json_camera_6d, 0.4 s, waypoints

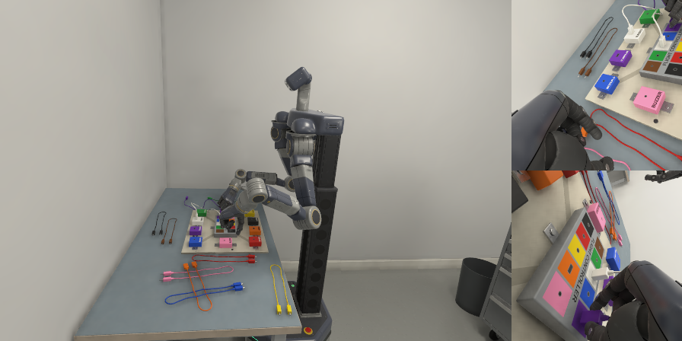R -182 230 1469, -55 83 9, 6 15 -99, 2, tips 13 35 123, 15 61 125, 7 45 63, -10 43 56, -22 42 51. L -87 234 1073, 1 92 39, 87 18 -45, 13, tips 15 -27 125, 15 -66 125, 7 -44 74, -10 -40 66, -21 -39 60. Base. Camera 1485, 5 -96 -27
{"right": {"position": [-0.182, 0.230, 1.469], "rotation": [0.830, 0.542, 0.136, 0.063, 0.152, -0.986], "gripper": 0.002, "thumb": [0.013, 0.035, 0.123], "index": [0.015, 0.061, 0.125], "middle": [0.007, 0.045, 0.063], "ring": [-0.010, 0.043, 0.056], "little": [-0.022, 0.042, 0.051]}, "left": {"position": [-0.087, 0.234, 1.073], "rotation": [0.486, -0.343, 0.804, 0.874, 0.179, -0.452], "gripper": 0.013, "thumb": [0.015, -0.027, 0.125], "index": [0.015, -0.066, 0.125], "middle": [0.007, -0.044, 0.074], "ring": [-0.010, -0.040, 0.066], "little": [-0.021, -0.039, 0.060]}, "base": [0.000, 0.000, 0.000]}

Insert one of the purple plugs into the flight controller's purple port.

{"right": {"position": [-0.181, 0.228, 1.468], "rotation": [0.830, 0.518, 0.207, 0.093, 0.237, -0.967], "gripper": 0.000, "thumb": [0.020, 0.070, 0.105], "index": [0.023, 0.024, 0.105], "middle": [0.007, 0.045, 0.063], "ring": [-0.010, 0.043, 0.056], "little": [-0.021, 0.042, 0.051]}, "left": {"position": [-0.089, 0.234, 1.073], "rotation": [0.485, -0.344, 0.804, 0.874, 0.177, -0.452], "gripper": 0.012, "thumb": [0.015, -0.027, 0.125], "index": [0.015, -0.067, 0.125], "middle": [0.007, -0.043, 0.073], "ring": [-0.010, -0.040, 0.065], "little": [-0.021, -0.039, 0.059]}, "base": [0.000, 0.000, 0.000]}
